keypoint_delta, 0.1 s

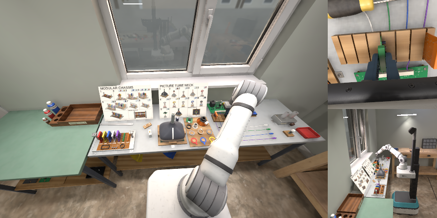R 545 700 618, 6 100 0, -100 6 1, 11. Base. Camera 771, 0 72 69, 100 0 0

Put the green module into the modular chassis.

R502500500486500500508498500
